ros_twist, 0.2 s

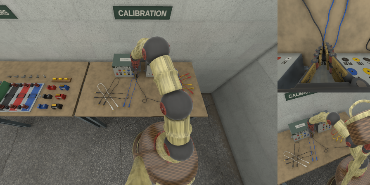R 678 149 63, 0 -1 -100, 6 100 -1, 9. Base. Camera 41 188 925, 46 -5 -88, -10 -100 0

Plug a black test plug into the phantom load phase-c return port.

twist: {linear: {x: -0.024, y: 0.005, z: -0.011}, angular: {x: 0.04, y: 0.08, z: 0.01}}
gripper: {position: 0.021}
cmd_vel: {linear: {x: 0.000, y: 0.000}, angular: {z: 0.00}}
